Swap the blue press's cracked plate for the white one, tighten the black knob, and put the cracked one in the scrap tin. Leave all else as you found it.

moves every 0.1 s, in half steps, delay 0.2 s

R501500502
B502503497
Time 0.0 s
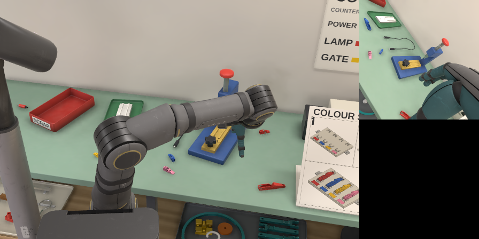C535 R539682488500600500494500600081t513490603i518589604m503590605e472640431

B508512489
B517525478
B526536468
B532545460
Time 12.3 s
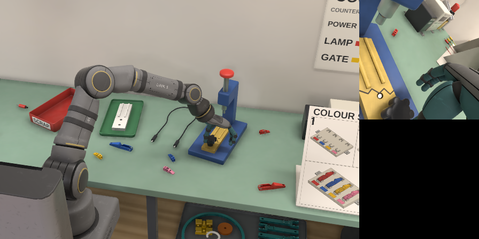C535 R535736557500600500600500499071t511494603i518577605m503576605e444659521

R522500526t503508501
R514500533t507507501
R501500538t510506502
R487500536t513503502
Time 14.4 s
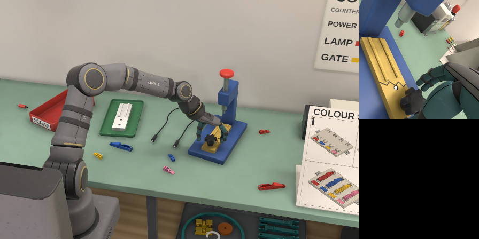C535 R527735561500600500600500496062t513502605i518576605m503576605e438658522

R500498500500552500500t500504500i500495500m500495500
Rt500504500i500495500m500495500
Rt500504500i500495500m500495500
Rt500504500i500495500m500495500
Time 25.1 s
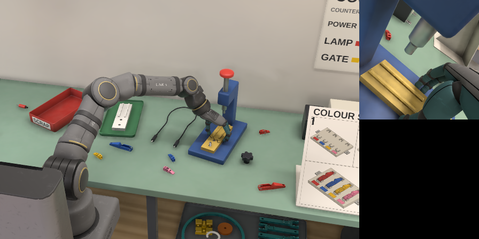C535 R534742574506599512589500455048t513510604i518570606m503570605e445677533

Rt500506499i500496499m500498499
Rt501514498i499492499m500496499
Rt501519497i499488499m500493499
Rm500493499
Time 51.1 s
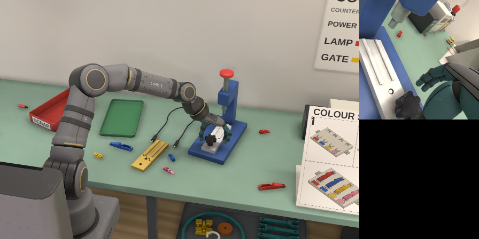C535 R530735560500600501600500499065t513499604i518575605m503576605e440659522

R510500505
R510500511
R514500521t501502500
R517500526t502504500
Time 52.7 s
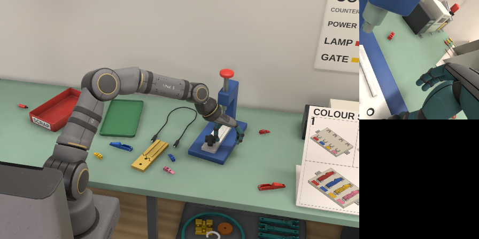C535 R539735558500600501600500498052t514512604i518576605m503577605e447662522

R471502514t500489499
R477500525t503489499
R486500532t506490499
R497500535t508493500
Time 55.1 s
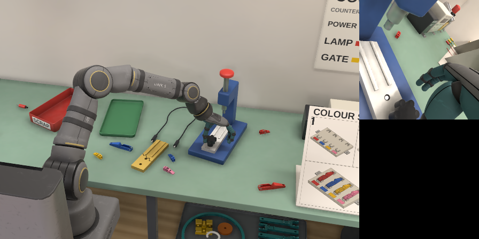C535 R533736561500600500600500499068t502496602i518576605m503577605e442661523

Rt508505501
R503500501t505507501
R504500505t502507501
R508500510t500506501
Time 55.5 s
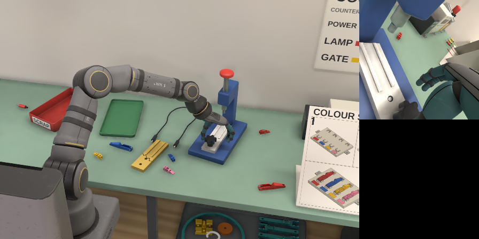C535 R532735562500600500600500499069t514495603i518576605m503577605e442661523

R515500514t498505500
R524500513t499506500
R530500508t499506500
R534500499t498507500
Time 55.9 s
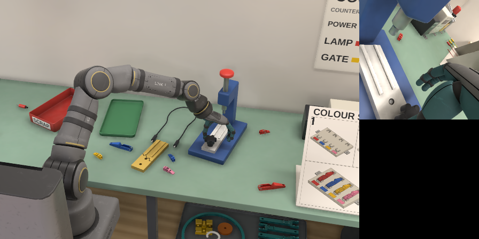C535 R533735563500600500600500499065t515499604i518576605m503577605e443662524

R533500486
R528500477t494507500
R519500468t492506501
R506500464t491504500
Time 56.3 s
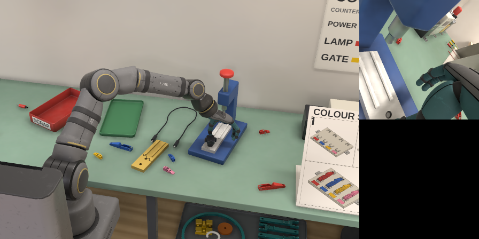C535 R538736564500600500600500499063t519501604i518576605m503577605e446665525

R492500465t490501500
R481500471t490497500
R473500482t492493500
R470502492t495491499
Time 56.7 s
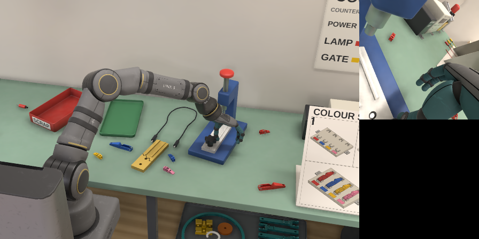C535 R540736559500600501600500498053t515511605i518576605m503577605e447663523

R468502505t498490499
R469502515t501489499
R478500527t504490500
R486500532t507492500
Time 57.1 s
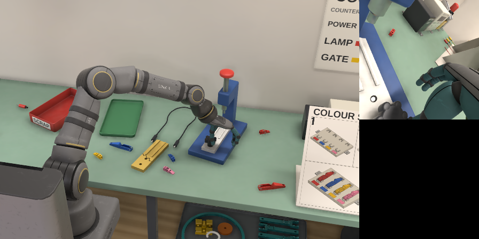C535 R536736557500600500600500499056t506508604i518576605m503577605e444660522

R501500534t509494500
R511500532t510498500
R523500524t510501501
R531500515t509504501
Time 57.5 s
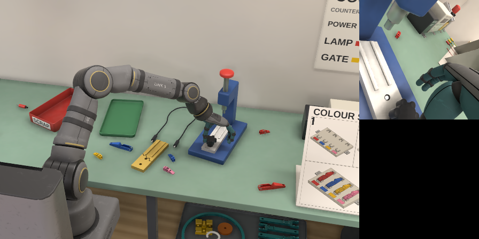C535 R533736561500600500600500499067t506497603i518576605m503577605e442661523

R532500501t506506501
R533500491t503508501
R526500478t499508501
R517500471t496509501
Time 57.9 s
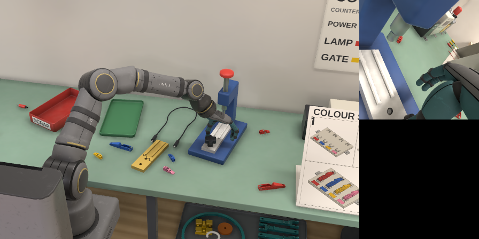C535 R536736564500600500600500499069t518495604i518576605m503577605e446664525

R506500464t494508501
R494500464t493505500
R482502468t491501500
R473502478t489496500
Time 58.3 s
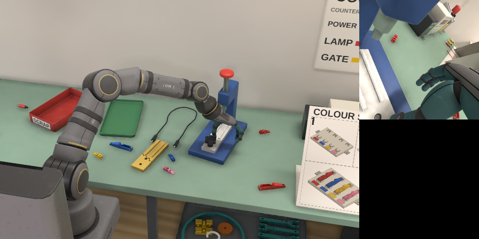C535 R540736561500600501600500498059t524505605i518576605m503577605e448664524

R466502488t486490500
R463502504t486486499e472492504
R468502518t490484499e475500509
R476502528t497484498e481508513
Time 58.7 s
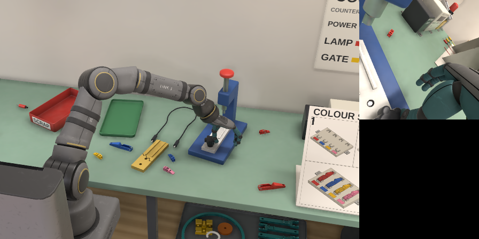C535 R537736557500600501600500498049t514515604i518576605m503577605e445660522

R488502534t503488499
R497500533t506491500
R498494530t509496501
R492486526500498500500t511500501
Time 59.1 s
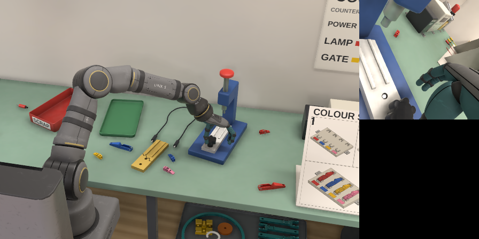C535 R533736560500600500600500499064t502500602i518576605m503577605e442661523

R488476515500492500500t511503501
R484472503500484500500t509505501
R482478490500472500500t503505501
R479488482500462500500t499504501
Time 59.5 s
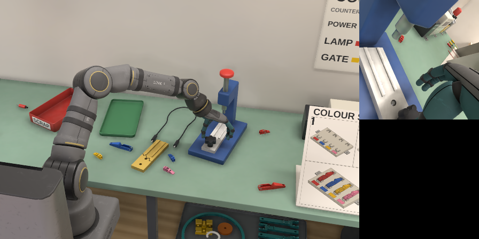C535 R532734564500600500600500500068t512496603i518576605m503577605e441662524

R478496480500460500500
R481500483500460500500t498502500
R488502489501444502500
R494502496499422503500
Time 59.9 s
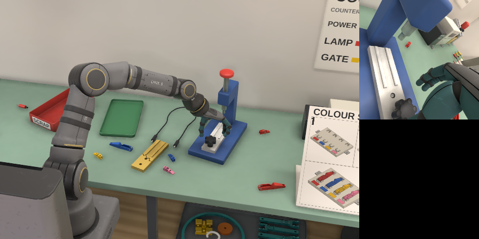C535 R529731562500600500598500519063t514501604i518576605m503577605e441655517

R499500498501402502500
R502496499500394500500
R503492501502390499500
R503492501503384501500
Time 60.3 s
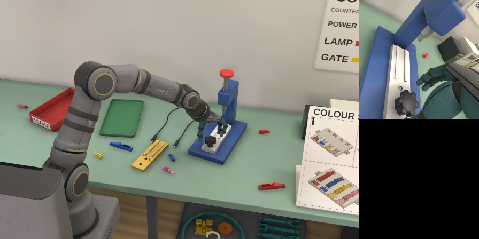C535 R527732560499600499583501556062t513502604i518576605m503577605e449649505

R501494504503380503500
R503496501503376503500
R503498501505394502500
R501500497503432503500
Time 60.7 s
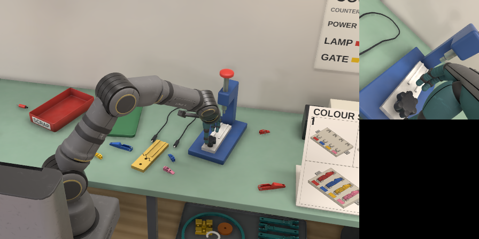C535 R527732560500600498532502595062t513502604i518576605m503577605e464652492

hold
hold
hold
R501500502500500500500
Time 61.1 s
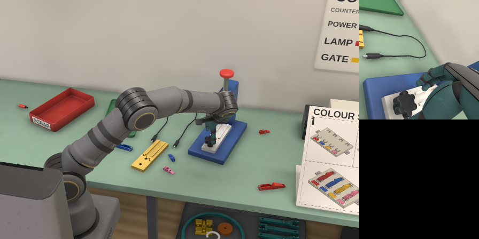C535 R527731560500600500485500599062t513502604i518576605m503577605e474660491

hold
R501500502500496500500t500506500i500495500m500495500
R500504500500488500500
R500506500500478500500t500506500i500495500m500495500
R500508500500470500500m500499500
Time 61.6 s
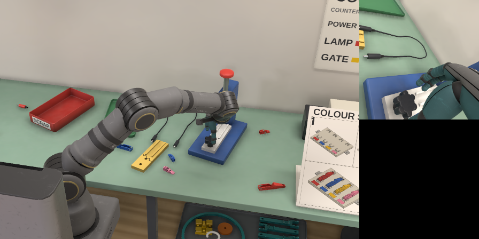C535 R527731560500600500484500599060t513504604i518575605m503576605e474661491

R499510503500464500500t500515499i499490500m500495500
R499514503500464500500t500502500i500498500m500499500
R499516503500470500500t500511499i500492499m500495500
R500518500t500499500i500498500m500499500
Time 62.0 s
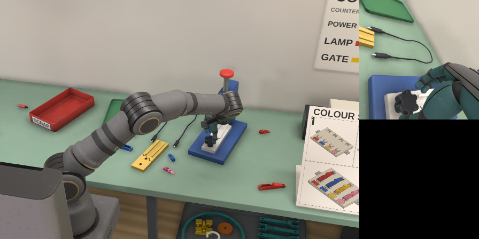C535 R527733560500600500469500595045t513512604i518568605m503571605e477665492

R500516500t500503500i500495500m500495500
Rt500497500i500496500m500495500
Ri500501500
Ri500501500m500495500
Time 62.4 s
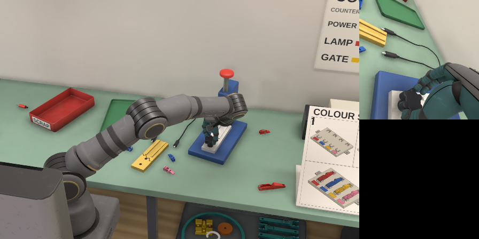C535 R527735561500600500457500590036t513517604i518563605m503567605e480669494

Rm500495500
Rt500504500i500497500m500499500
R500500500500516500500t501519496i500487497m500495498
R500500500500552500500t503532489i499479493m500490496
R500498500500586500500t503528490i499481494
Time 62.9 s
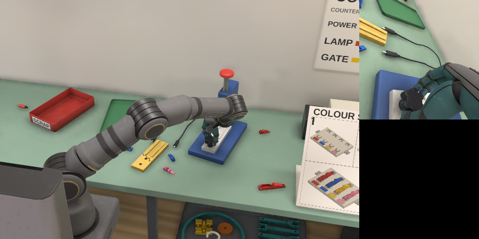C535 R527736561500600500457500590034t513516604i518562605m503562605e480670494

R498498501500606500500t503524492i500485496
R496498501499612498500t504527489i500484495m501490497
R496498501499612498500t506531487i499481494m501490497
R496500501500612500500t507532486i499480493m501489497
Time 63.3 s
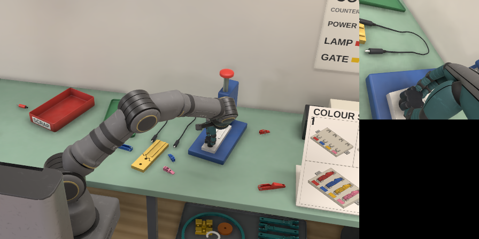C535 R527736561500600500494500600025t511521603i517557604m503560604e474660491

R498500501500608500500t508536483i499476491m501484495
R499500503500606500500t510536483
R499500503500602500500t512535483i495474490m501488497
R497500503499600498500
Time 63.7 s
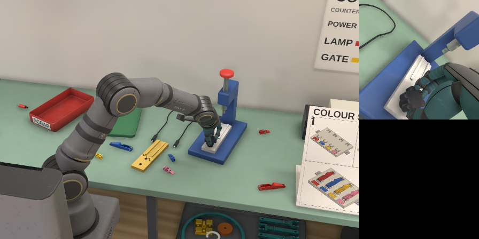C535 R527736560499600500556501583020t507524603i522557604m503556604e461651496

R499500503499596498500t517535483m500487496
R501498502497594499500e406556613
R501498502497590499500t520535482i495476489m500487495
R501498502497586499500
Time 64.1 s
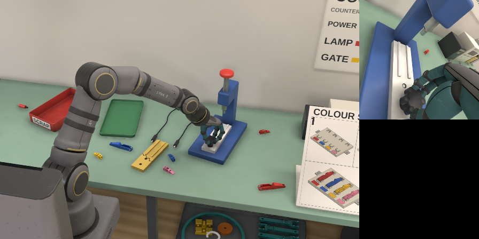C535 R527736561499600501592501540018t503525602i522554605m504556605e446652512

R500498500497580497500t523536481
R501496497497576499500t525538479i496473487m500484494
R501496497497572499500
R499496496498560501500
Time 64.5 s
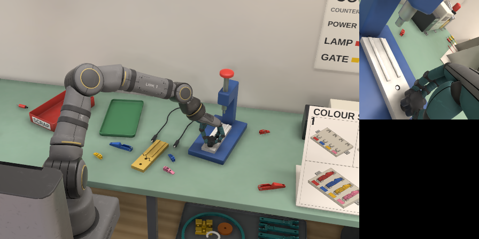C535 R527736561500600501600500492017t499526602i521554605m503556605e435663527

R499496496498540501500t528539479i496473487m501482494
hold
Ri496473485m502481492
hold
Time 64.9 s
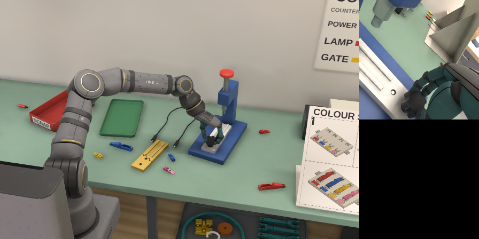C535 R527736561501600501592500461015t496527601i521552605m502557606e434671532

Rt530538479i496472485m501480492
Rt518523493i496482492m499489496
Rt502502500i499498500m499499500
Rt500499500i499501500m499501500
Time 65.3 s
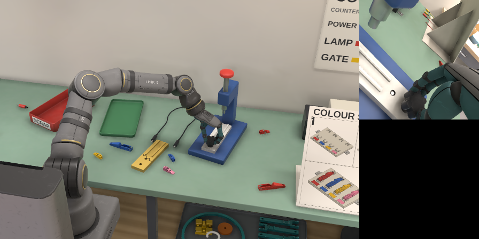C535 R527736561501600501591500459014t495527601i521552605m504557606e435672533

Rt500499500i499503500m499501500
Rt501498500i499503500m500501500
Rt502497500i499503499m500501499
Rt509489502i500509500m500506499
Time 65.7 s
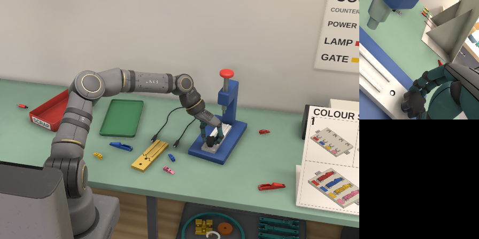C535 R527736561500600500590500457018t493526600i522553605m504560606e435672533

R500496494t513483503i498515500m499512499
R497488492t520478503i495523499m499519498
R495476493t515485502i494523498m500511499
R476470498498500501500t507495501i496509499m500502500
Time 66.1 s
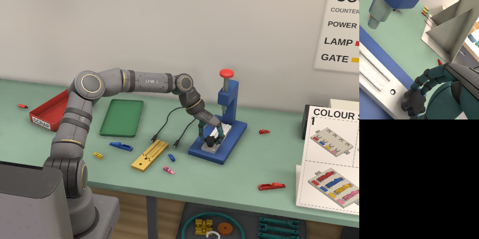C535 R527736561500600500590500456042t503513603i522564605m503569605e435672533

R447466495496502501500t501501501i499499501m500496501
R410474491496504501500i500495501
R373486487494504502500i501496501
R349502485493506505500
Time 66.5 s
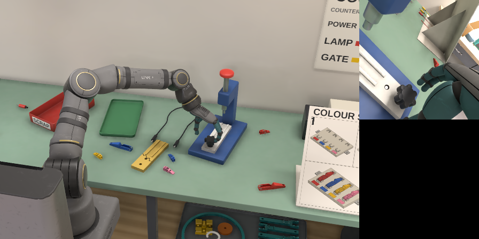C535 R522731560500600499590500456060t513504605i517577605m503575605e432669532

R338516485491506505500
R347528486491506505500
R362536487491504505500
R388536488493504505500
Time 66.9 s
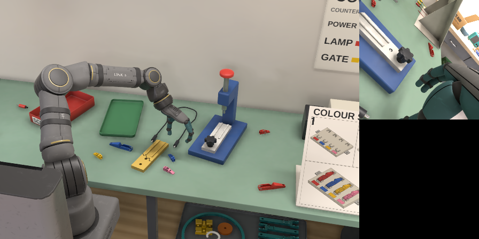C535 R497731558498600496588500453057t513505605i518574605m503574605e414664526

R419530492
R451522494
R478512497
hold
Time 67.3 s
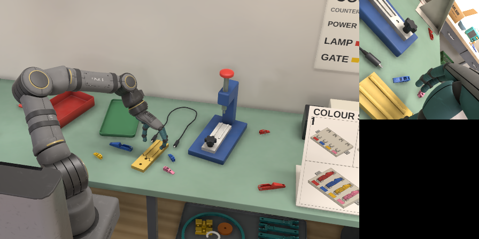C535 R479737556497600493587499451057t513505605i518574605m503574605e401663521

hold
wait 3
R500506500
R500516500
R500532500
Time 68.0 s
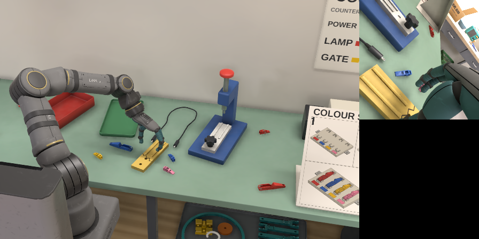C535 R477738555496600493587500451057t513505605i518574605m503574605e400663520

R502542499e498524518
R502544499
R502538499i500497500m500497500
R502526499t500503500i500495500m500495500
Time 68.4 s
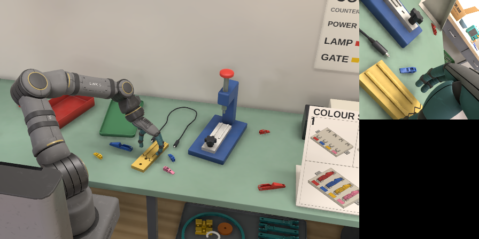C535 R477743555496600492587500451057t513505605i518574605m503574605e400665522

R502516499i500495500m500495500
R502508499i500495500m500495500
Rt500503500i500495500m500495500
Ri500495500m500495500
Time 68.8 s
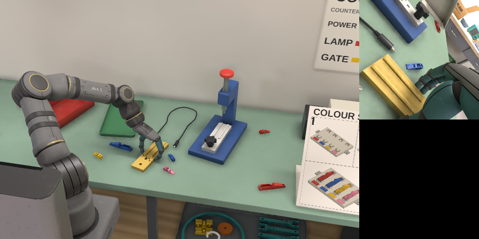C535 R477748555496600492587500451050t513507605i518569605m503569606e400668524

Rt500503500i500495500m500497500
Rt500506499m500498499
R501498502t500514499i499493499m500496499
R501494502t501520497i499489498m500494498
R501486502
R502466499t501521497i500486497m500491498
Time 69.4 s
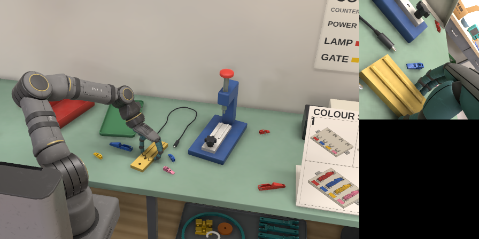C535 R477748555496600493587500451044t513508605i518565605m503565605e400668524

R502448499t501520497
R502440499
R500448500
R500466500
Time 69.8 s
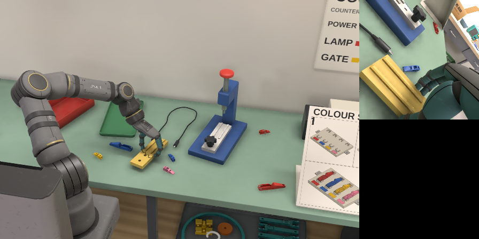C535 R477744555496600493587500451043t513509605i518564605m503565605e399666522

hold
hold
hold
R494490506498492501500
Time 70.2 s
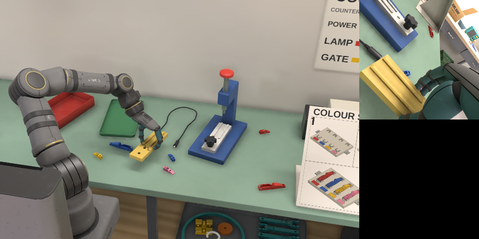C535 R477737555496600493587500451043t513509605i518564605m503564605e399664520

R484480514498482501500
R463466528500462500500
R446460540500446500500
R429462550501428502500
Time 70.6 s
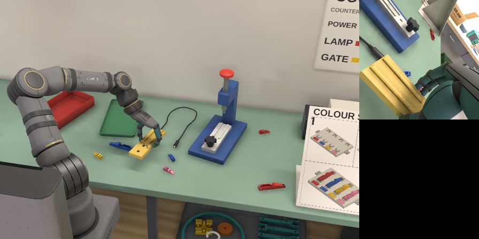C535 R475735557496600492590500456043t513509605i518564605m503564605e399663519

R421472557500420500500
R417484561500414500500
R416492561500414500500
R416498561501414502500
